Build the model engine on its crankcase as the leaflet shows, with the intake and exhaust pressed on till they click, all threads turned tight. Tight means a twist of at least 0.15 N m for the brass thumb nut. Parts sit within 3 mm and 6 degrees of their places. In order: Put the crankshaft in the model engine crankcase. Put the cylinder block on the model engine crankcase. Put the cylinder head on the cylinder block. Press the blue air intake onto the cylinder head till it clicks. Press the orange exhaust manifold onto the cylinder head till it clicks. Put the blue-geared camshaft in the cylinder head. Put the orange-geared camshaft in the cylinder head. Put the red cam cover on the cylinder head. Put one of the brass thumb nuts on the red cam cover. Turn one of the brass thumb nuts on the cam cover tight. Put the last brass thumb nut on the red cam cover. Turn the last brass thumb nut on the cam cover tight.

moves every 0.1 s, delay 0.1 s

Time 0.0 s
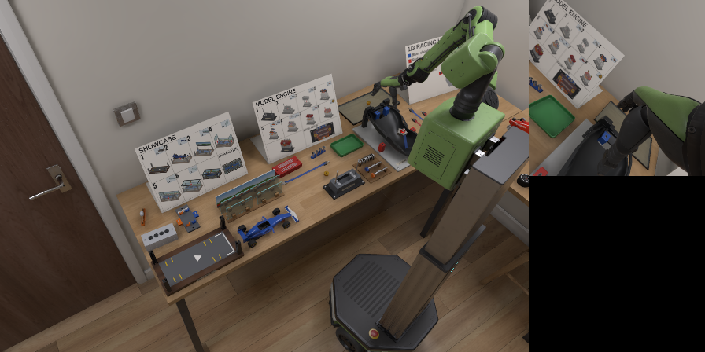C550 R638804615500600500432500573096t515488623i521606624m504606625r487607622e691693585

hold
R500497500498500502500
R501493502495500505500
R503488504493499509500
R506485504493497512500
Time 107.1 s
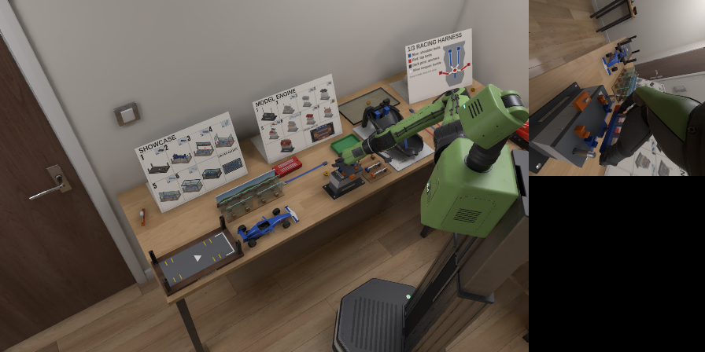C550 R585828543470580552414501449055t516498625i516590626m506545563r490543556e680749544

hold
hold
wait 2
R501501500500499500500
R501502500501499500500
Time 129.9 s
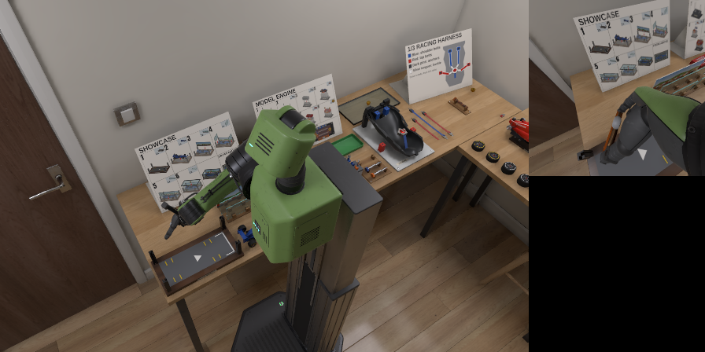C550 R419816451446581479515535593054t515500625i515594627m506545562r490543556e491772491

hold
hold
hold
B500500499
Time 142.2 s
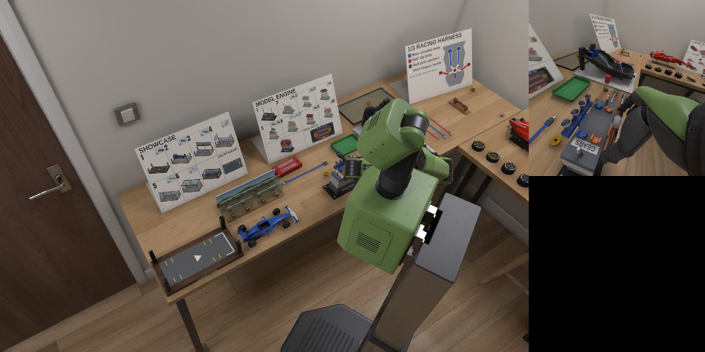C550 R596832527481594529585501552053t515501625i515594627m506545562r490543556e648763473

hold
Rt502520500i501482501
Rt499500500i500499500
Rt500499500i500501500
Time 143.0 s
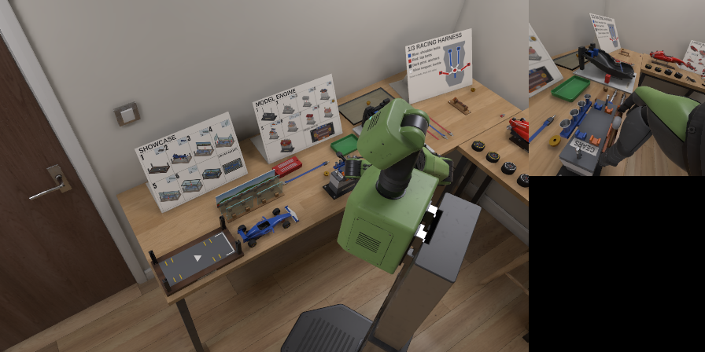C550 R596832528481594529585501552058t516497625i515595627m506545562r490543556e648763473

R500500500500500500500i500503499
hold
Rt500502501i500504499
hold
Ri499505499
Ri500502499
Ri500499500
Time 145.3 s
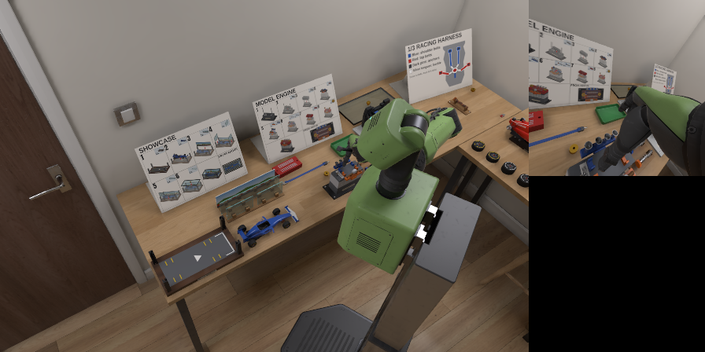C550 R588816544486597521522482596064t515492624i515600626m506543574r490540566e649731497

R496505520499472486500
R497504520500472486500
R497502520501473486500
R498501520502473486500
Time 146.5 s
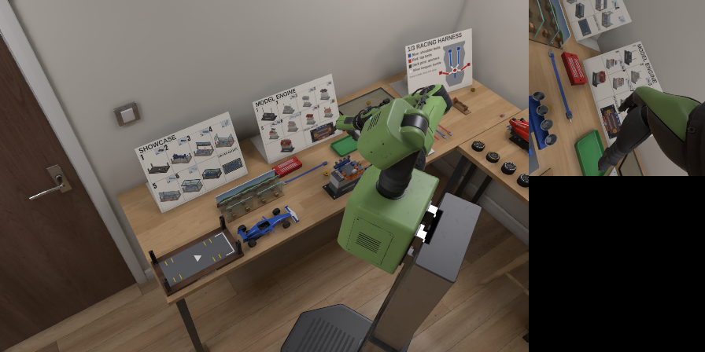C550 R588814571515591538409498542064t515492624i515599626m506543574r490540566e639717508

R501485517507472490500
R500484516508472490500
R499482516509471491500
R499480515509471492500
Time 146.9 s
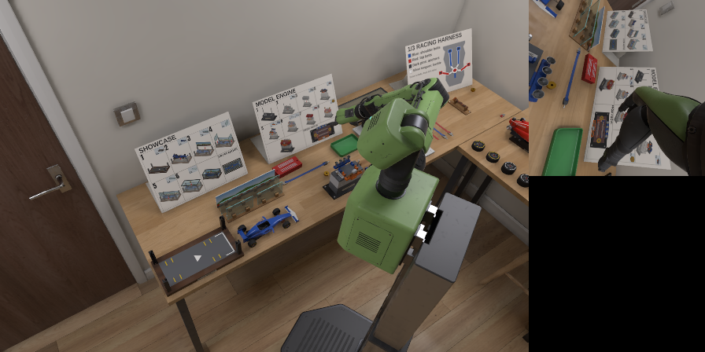C550 R588807579508584553400510501064t515492624i515599626m506543574r490540566e636713510

R499478514509472492500
R499478512510474493500
R498482509508479495500
R499491504504489498500
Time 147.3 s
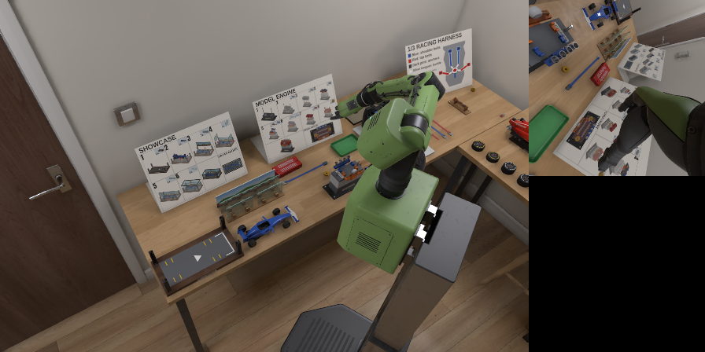C550 R587797585493576565410523463064t515492624i515599626m506543574r490540566e632709513

hold
R500500500
hold
B500500501
B498500506
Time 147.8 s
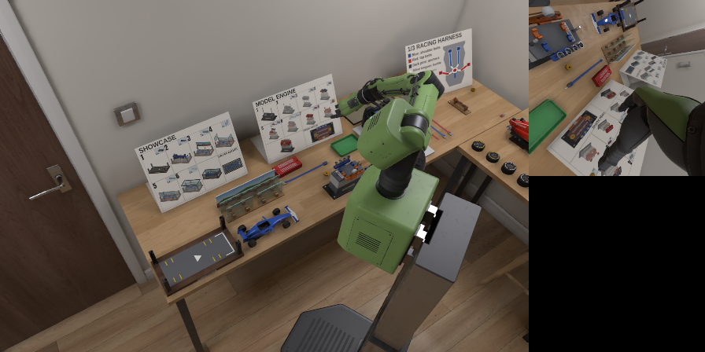C550 R587796586489574566412524459064t515492624i515599626m506543574r490540566e631708513

B495500514
B492500523
B490500531
R499499499 B488500538
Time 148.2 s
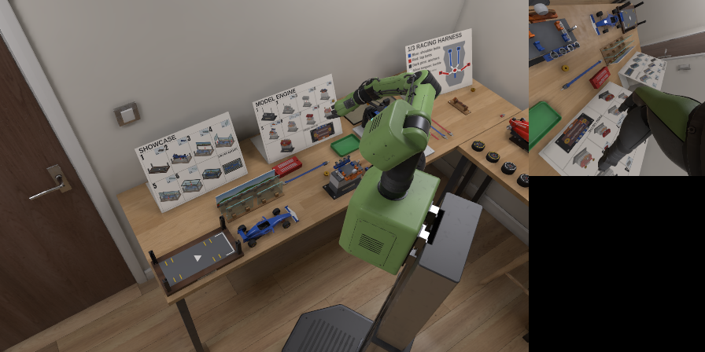C550 R581796585487574566414524455064t515492624i515599626m506543574r490540566e628708514

B485499545
B483499552
R499500499 B481499557
B480499561
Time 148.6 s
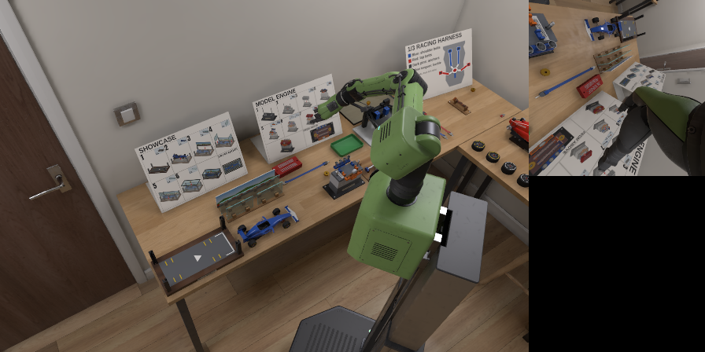C550 R560796579478574563421524444064t515492624i515599626m506543574r490540566e616708515

B478499567
B476498572
B475498576
R500499499 B474498578
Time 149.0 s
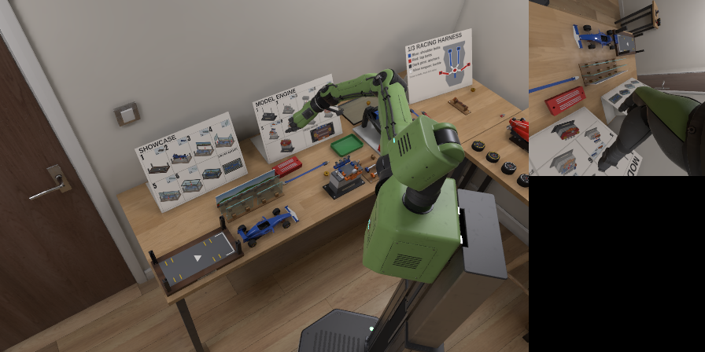C550 R531796565466574558433524430064t515492624i515599626m506543574r490540566e599708514

B473498580
B472498582
B472498583
B473498583
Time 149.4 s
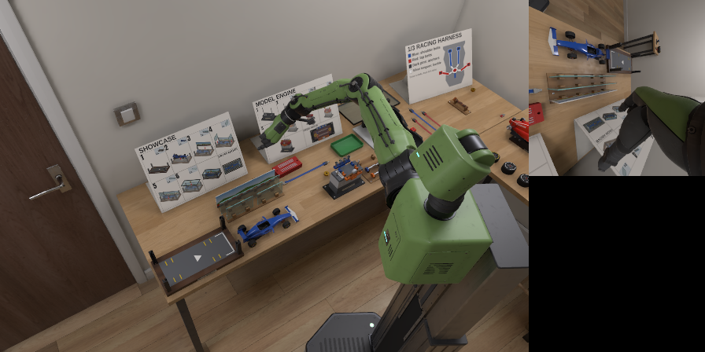C550 R501796541453574548452524415064t515492624i515599626m506543574r490540566e580708508

B473498582
B473498581
B474498578
B475498575
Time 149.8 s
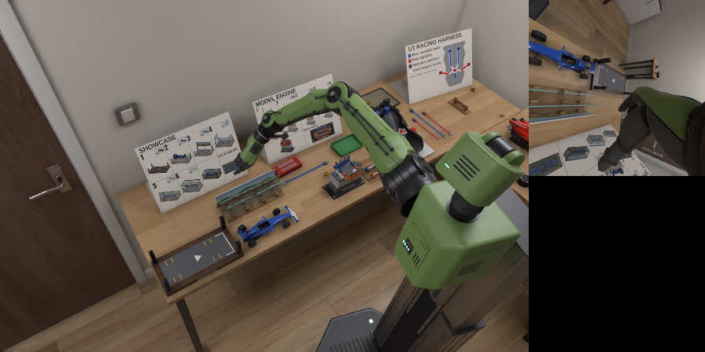C550 R477796510443575534475524406064t515492624i515599626m506543574r490540566e561708498

B476498571
R500500500 B478498567
B480498561
B481498555
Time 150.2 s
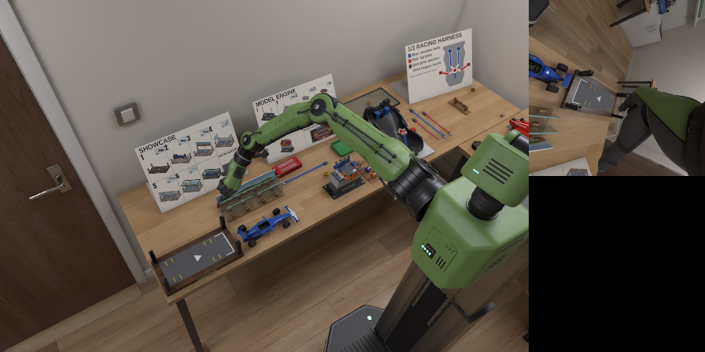C550 R463796478437574521496524403064t515492624i515599626m506543574r490540566e548708485

B483499549
R501500501 B485499543
B488499537
B490499530
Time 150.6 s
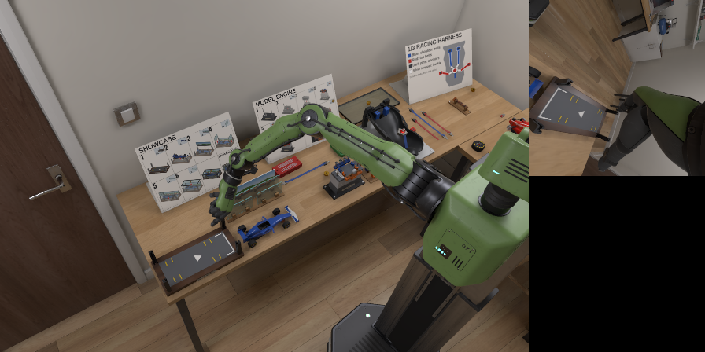C550 R458796455434574511511524404064t515492624i515599626m506543574r490540566e541708474

R499500500 B493499522
B496499514
R500500502 B498499507
R500500501 B495499498
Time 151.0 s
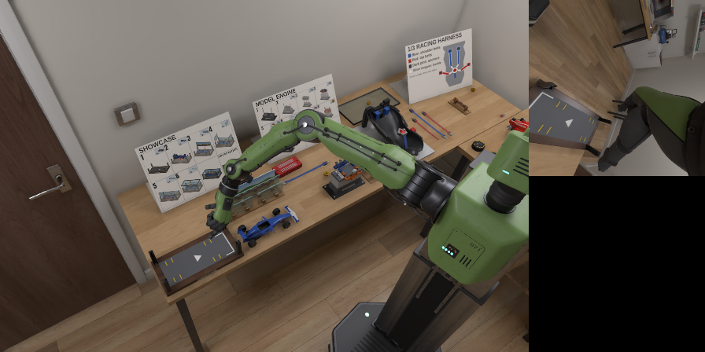C550 R456796444433574507518524405064t515492624i515599626m506543574r490540566e538708469

B487499486
B476500471
R503498504 B465501456
R505498506 B455502445
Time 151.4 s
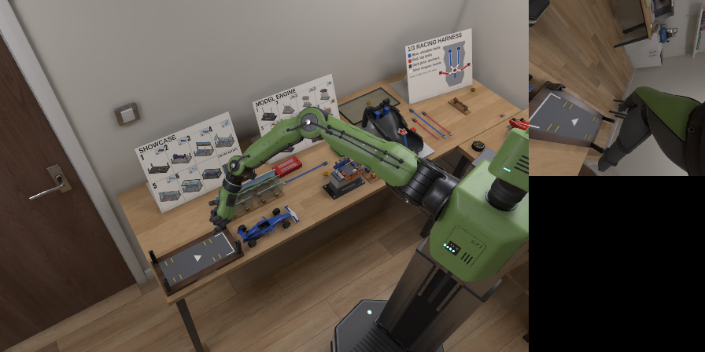C550 R461796453434575509515525404064t515492624i515599626m506543574r490540566e544708476

B447503438
R503499502 B441503431
B437504426
B435505422
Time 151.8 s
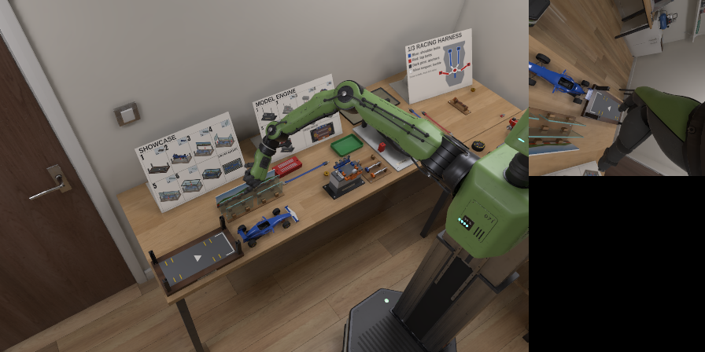C550 R491796499436575519499524403064t515492624i515599626m506543574r490540566e576708506

B434505423
B435505426
B439505430
B445505437
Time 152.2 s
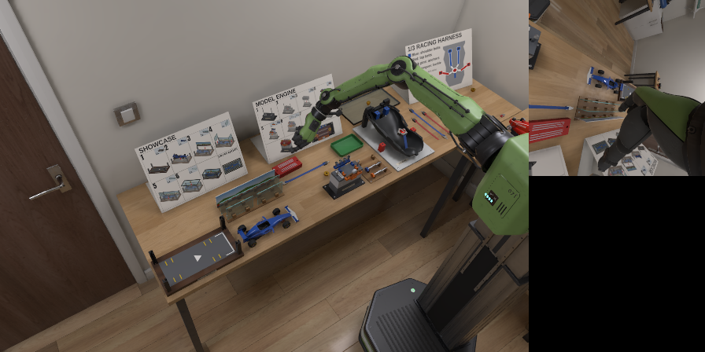C550 R541796549442574533477524406064t515492624i515599626m506543574r490540566e625708537

B452504448
R497500497 B460503459
B470502470
R496500498 B482502482
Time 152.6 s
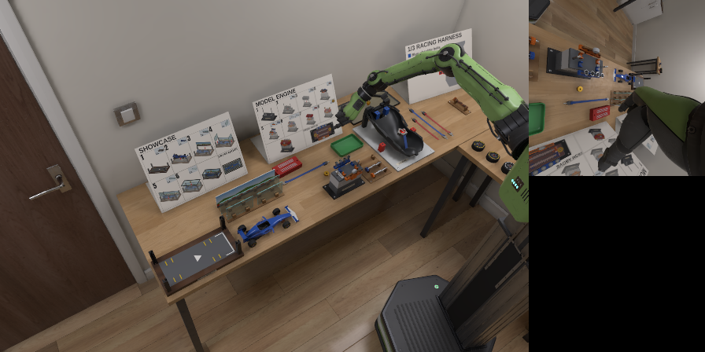C550 R585796578448574542461524411064t515492624i515599626m506543574r490540566e666708552

B492502493
R495501498
hold
hold
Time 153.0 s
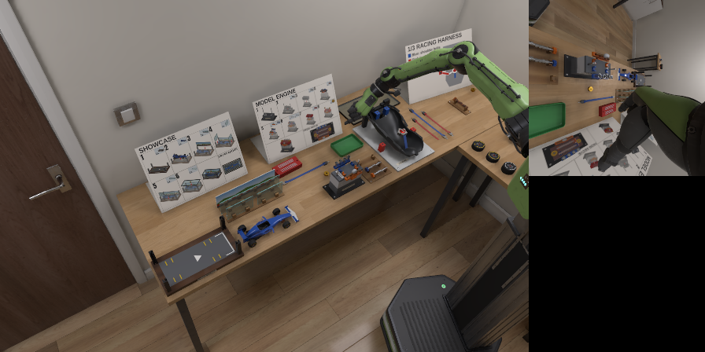C550 R594796582450574544459524412064t515492624i515599626m506543574r490540566e675708554

hold
R502499500
hold
hold
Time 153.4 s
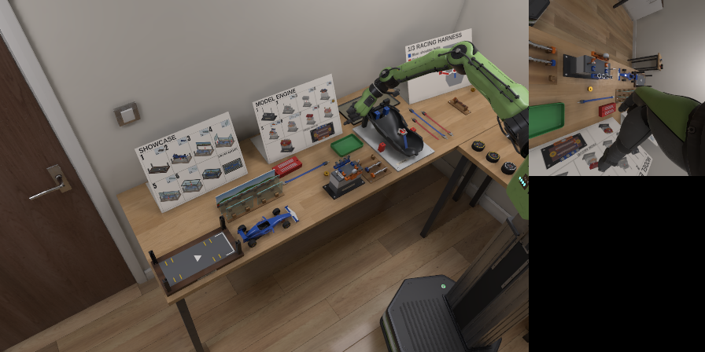C550 R594796582450574544458524412064t515492624i515599626m506543574r490540566e674708554

hold
hold
B500500500
hold
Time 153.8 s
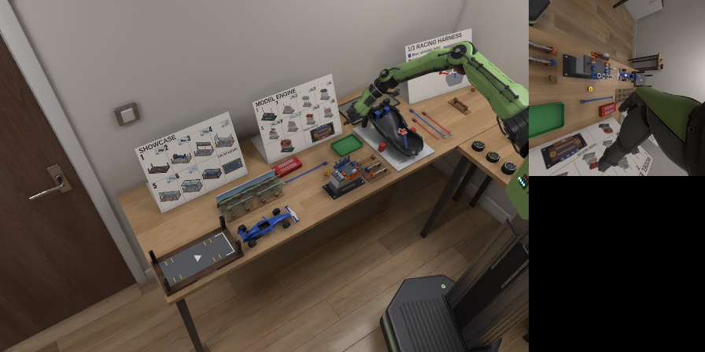C550 R594796582450574544458524412064t515492624i515599626m506543574r490540566e674708554

hold
hold
hold
hold
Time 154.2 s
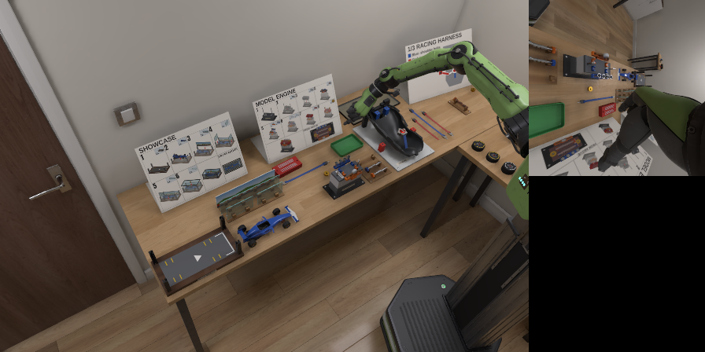C550 R594796582450574544458524412064t515492624i515599626m506543574r490540566e674708554

R500503500
R500508500e500509500
R500515500e500515500
R500521500e500520500
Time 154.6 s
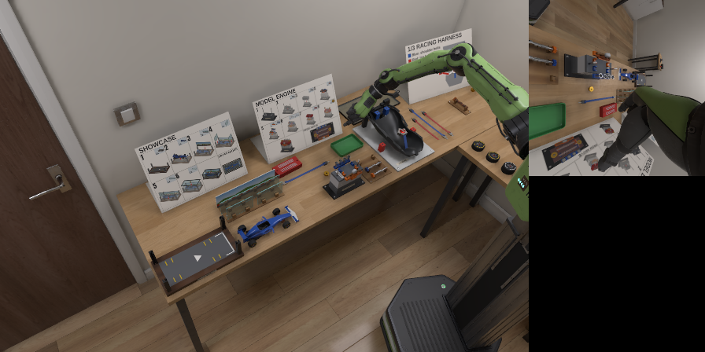C550 R594798582450574544458524412064t515492624i515599626m506543574r490540566e674710554

R500526500e501523500
R499527500e502524500
R499526500e501523500
R498523500e500522500
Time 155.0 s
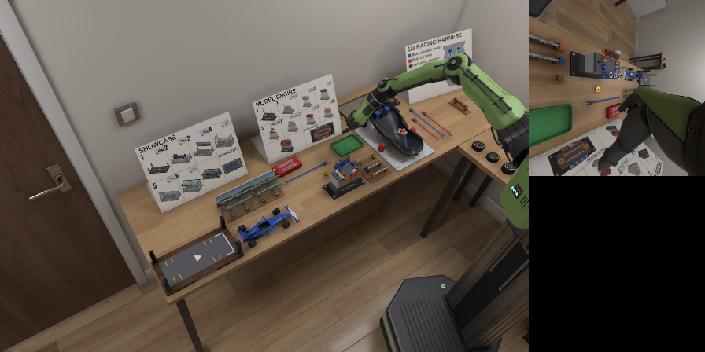C550 R594809582450574545458525413064t515492624i515599626m506543574r490540566e675719554

R498523501e500522500
R498524501e500522500
R499525501e501522500
R499524501e500522500
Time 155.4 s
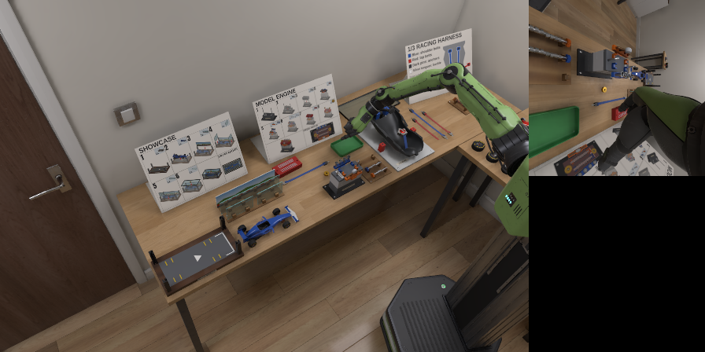C550 R594818582450574545458525413064t515492624i515599626m506543574r490540566e675729554

R498524501e500522500
R498523500e500522500
R498523500e500522500
R498519501e499520500
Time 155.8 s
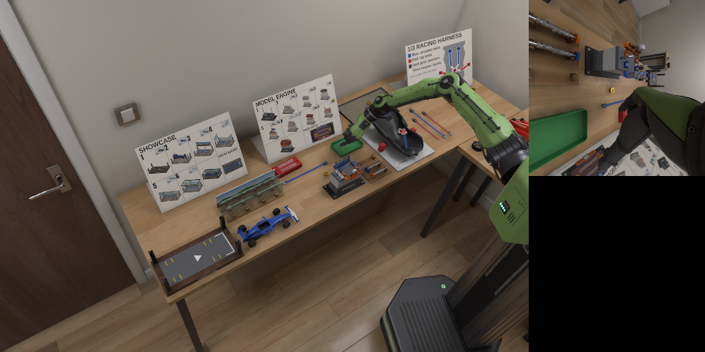C550 R594829582450574545458525413064t515492624i515599626m506543574r490540566e675740554

R498512501e498515500
R499505500
hold
hold
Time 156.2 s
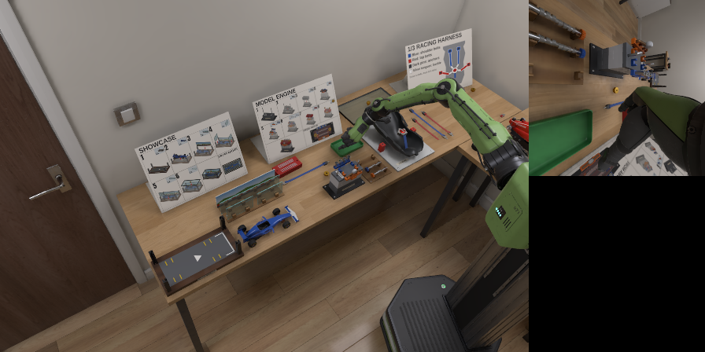C550 R594834582450574544458524412064t515492624i515599626m506543574r490540566e674746554

hold
hold
R509505495490505496500t500497499i500505498
R518509489481510492500t500496499i500506498
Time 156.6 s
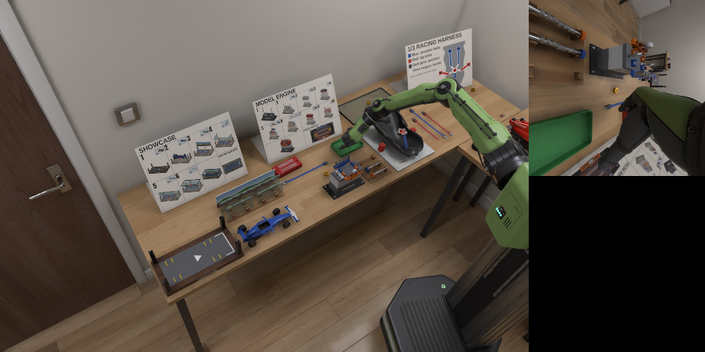C550 R594834582451575543458523412065t515492624i515599626m506543574r490540566e674746554

R523510486477512489500t500496499
R524508485476513488500
R524505485476514487500
R525503484477514486500
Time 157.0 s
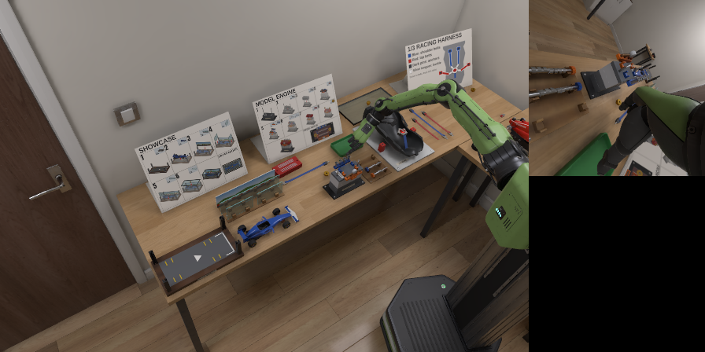C550 R605839575471593521443501418071t515488623i515603624m506543574r490540566e676748554

R525502484478513485500
R525500485478513485500
R525498486478513484500
R524497487479513483500
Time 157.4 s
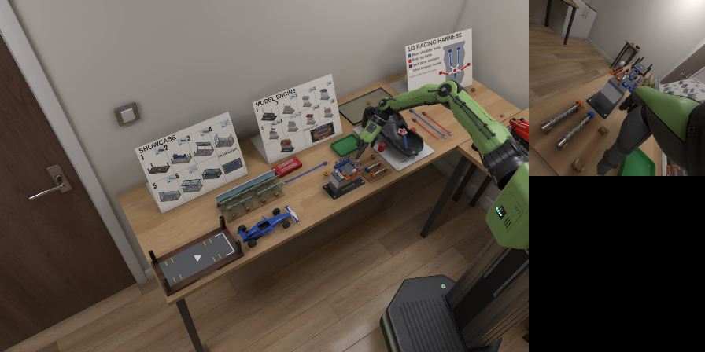C550 R617840567495600492427490433071t515488623i515603624m506543574r490540566e677749555

R520496489483511485500
R515496492487508488500
R509497495493504493500
hold
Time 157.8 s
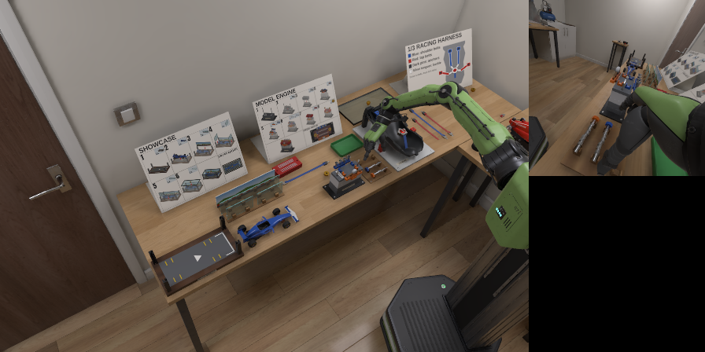C550 R625838562511594469416492446071t515488623i515603624m506543574r490540566e679750555

hold
R500499499500500500500
hold
hold
R500500500
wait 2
R501513495503501502500
R502526491507502504500
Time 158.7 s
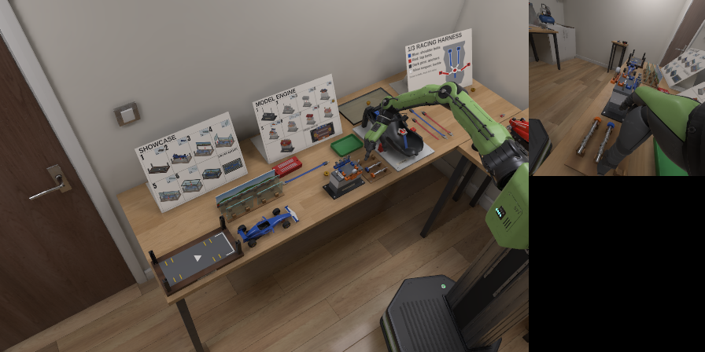C550 R626838562512594468416493447071t515488623i515603624m506543574r490540566e678750555

R502528492508502504500
R501524495509502504500
R501519497507501504500
R501512498505500503500
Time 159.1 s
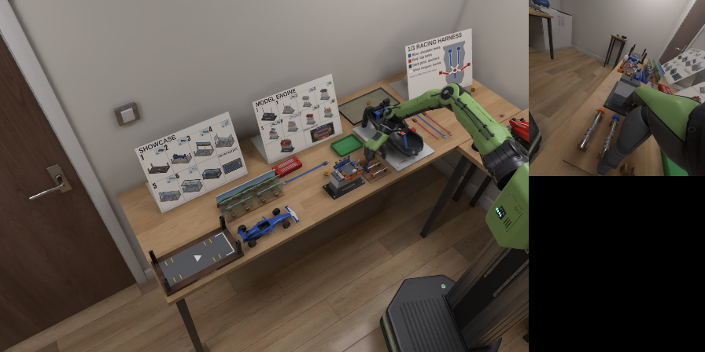C550 R626849560506597478415494448071t515488623i515603624m506543574r490540566e682753555

R500506500503501502500
hold
hold
Rt500504501i500496501
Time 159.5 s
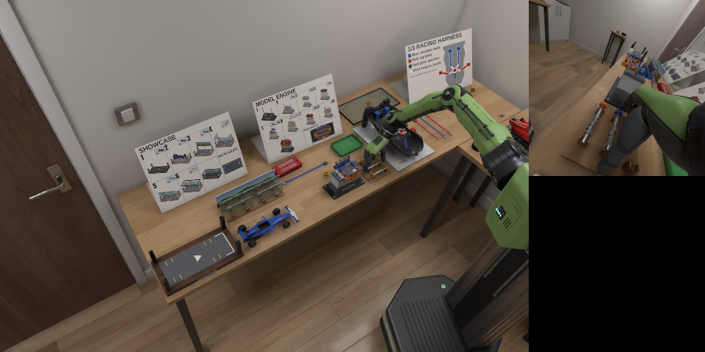C550 R626852559503598483414494449071t515488623i515603624m506543574r490540566e684754555

Ri500495501
Rt500506501i500495500
Rt500507500i500503499
Rt500504501i500505499
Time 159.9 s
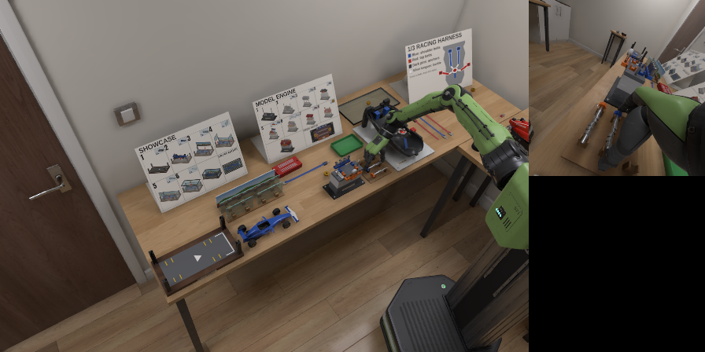C550 R626852559503598483414493449063t515492624i515597626m506543574r490540566e684754555

Rt500508502i500497501m500500499r500500499
Rt500514503i500486503m500500497r500500497
Rt500522502i500479503
Rm500500497r500500497
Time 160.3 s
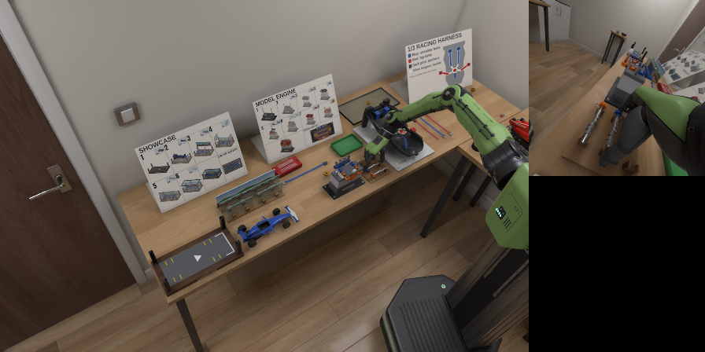C550 R626852559503598483414493449059t515496625i515598626m506543572r490540564e684754555

Ri501481502m500500497r500500497
Ri501482502m500500497
Rm500500497r500500497
Rm500500497
R500499499500500500500m500500497r500501497
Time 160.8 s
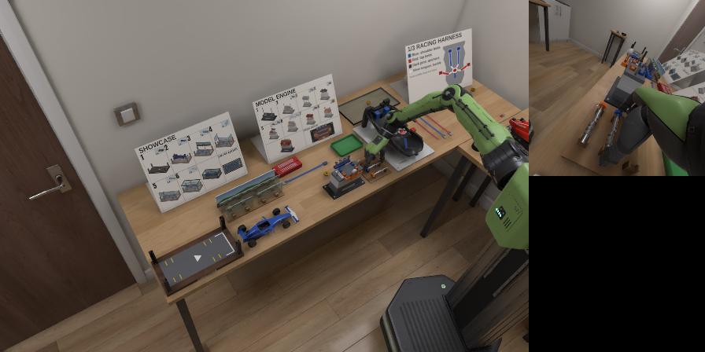C550 R626852560503598483414494449058t515497625i515597626m506543568r490540560e684754555

R500495500498500499500
R500489501495500498500m500501497r500501498
R499480501492499496500
R498472501489498494500r500501499
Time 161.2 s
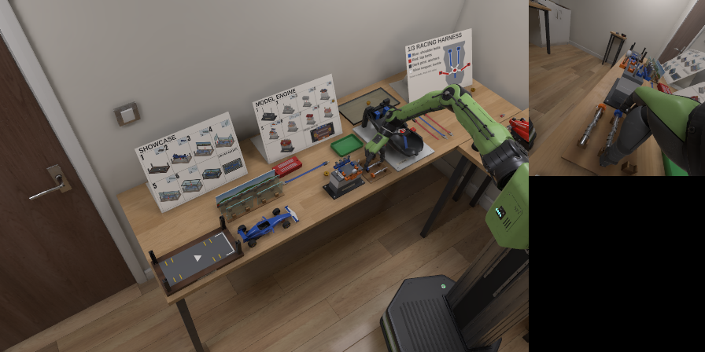C550 R626850560505598479414493449058t515497625i515597626m506544565r490541557e683754555

R498461502486498493500
R496452501485497493500
R483453498492493500500
R469460493500489509500
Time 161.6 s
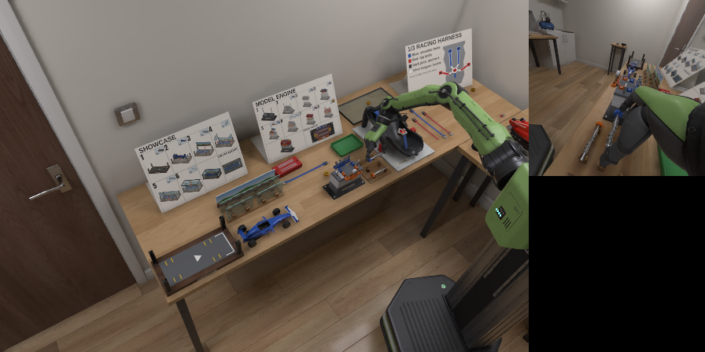C550 R625834560515591461416491447059t515497625i515597626m506544563r490542556e678750555

R459469490507488517500
R455477488511488521500
R456480488514488522500
R456480489515488523500
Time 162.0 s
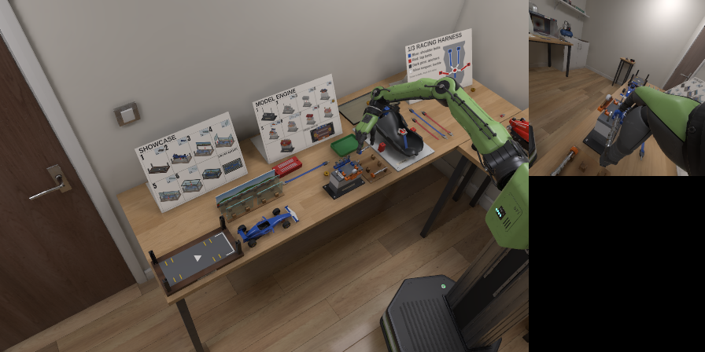C550 R608820557501595470429479432059t515497625i515597626m506544563r490542556e672743553

R457478489516489523500
R458476489516489523500
R460473489517490523500
R462470488517490522500
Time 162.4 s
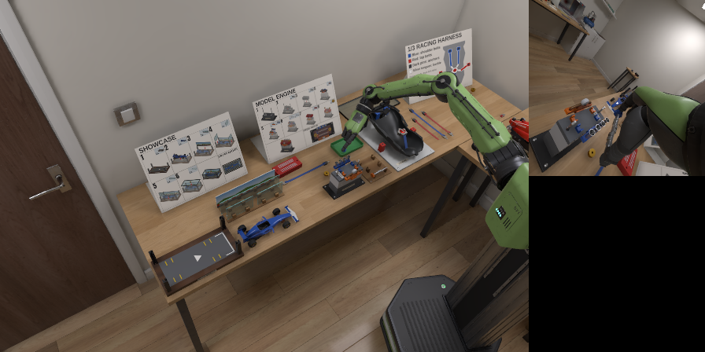C550 R588810552471595491451477416059t515497625i515597626m506544563r490542556e668737552

R464468488518491522500
R466466488518491521500
R469465488518492520500
R473466489516493519500
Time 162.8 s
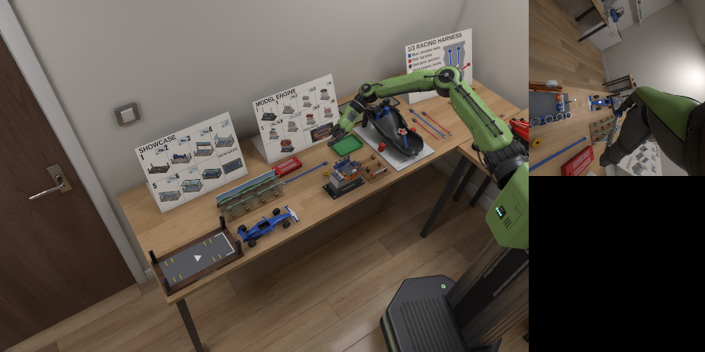C550 R571796548442581508470489405059t515497625i515597626m506544563r490542556e667729550

R485478493510496512500
R496493498
Rt502521501r500501499
R500500500500500500500
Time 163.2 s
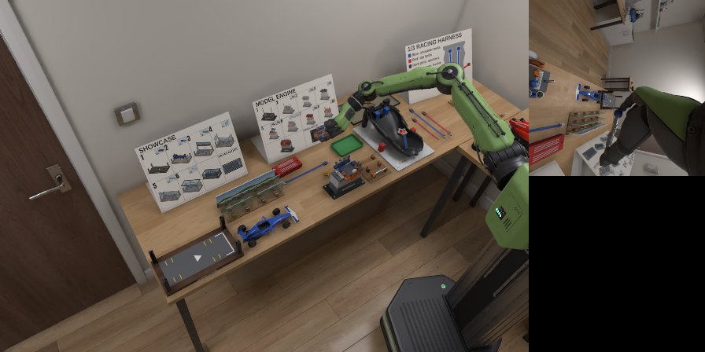C550 R563786545428568516477499403059t515497625i515597626m506544563r490542556e667726549

hold
R501500499
R501505500e500505500
R500512500e500512500
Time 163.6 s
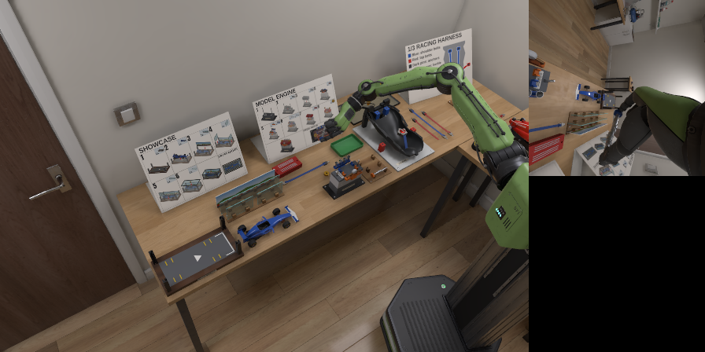C550 R563786545428568516478499403058t516498625i515597626m506544563r490543556e667726549

R500516500t500520501e500516500
R500513500e500514500
R500506500e500507500
hold
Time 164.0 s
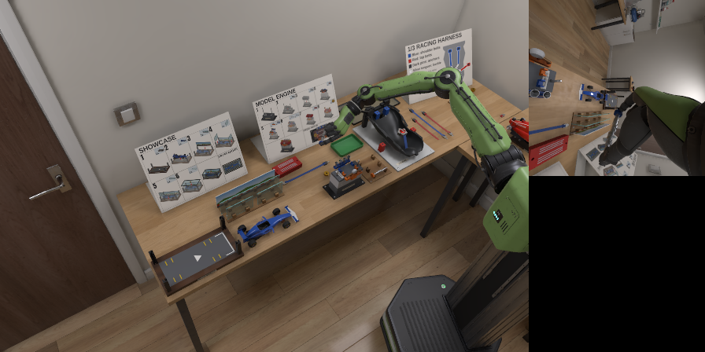C550 R563792545428568516477499403058t516498625i515597626m506544563r490543556e667731549

hold
hold
hold
R506510498493504492500
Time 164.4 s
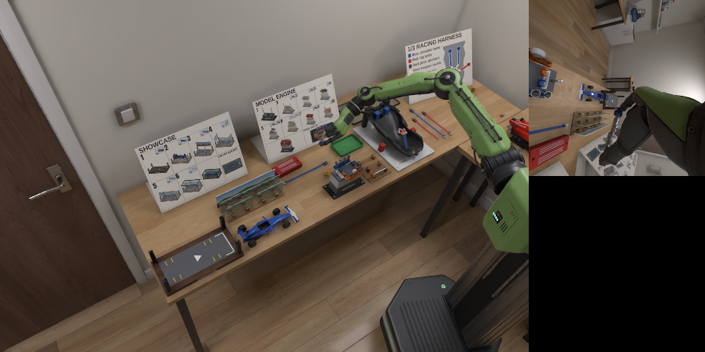C550 R563792545428568516477499403058t516498625i515597626m506544563r490543556e667732549

R513519497485509484500
R516522496482512480500
R517522496482513479500
R517521496483514479500t499520501
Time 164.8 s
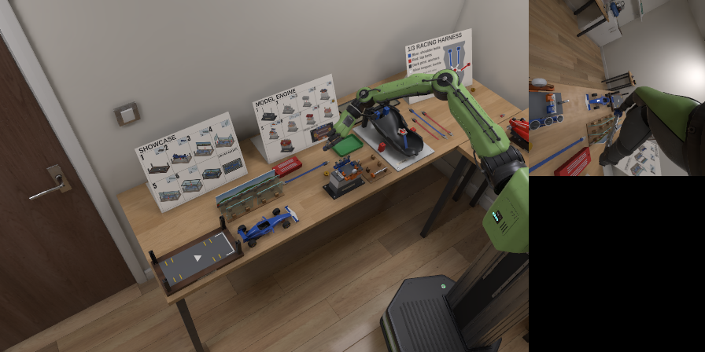C550 R569801544448585508462486408058t516498625i515597626m506544563r490543556e665732549

R518519496483514479500
R519518496483515478500
R518518496484515478500
R518518496486515478500
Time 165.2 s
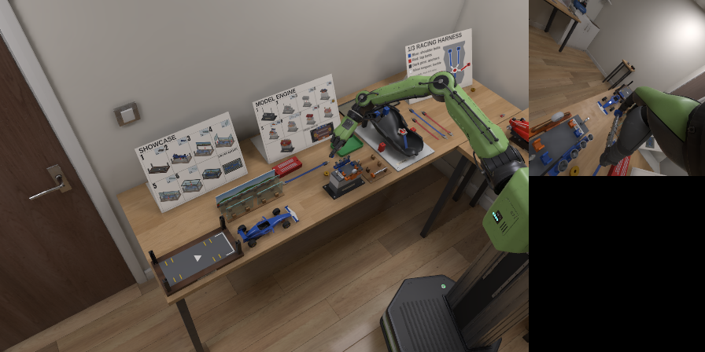C550 R579810542478597493438481424058t515498625i515597626m506544563r490543556e663734548

R518519496487516478500
R516522496489516480500
R514526497493515484500
R509525498499510492500
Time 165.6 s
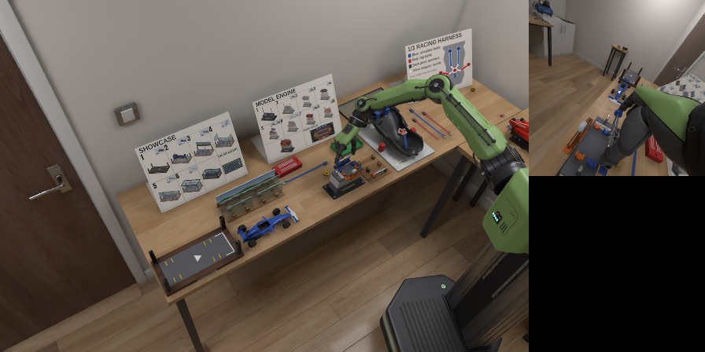C550 R587819539505597477418491444058t515498625i515597626m506544563r490543556e661736548

R504521498504504500500
R502513498
R501504499502500501500
hold
